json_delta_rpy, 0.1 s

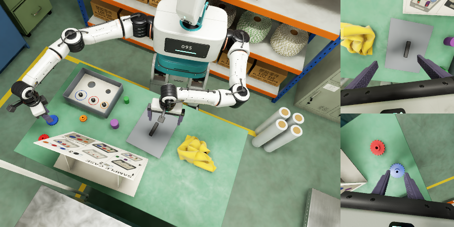R 483 -631 58, 0 0 -100, -76 -65 0, 46. L 439 -45 147, 0 0 -100, 0 -100 0, 128. Base. Camera 876 -39 1171, -42 1 -91, -14 99 8

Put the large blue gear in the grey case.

{"right": {"position": {"x": 0.0, "y": 0.1, "z": -2.0}}}
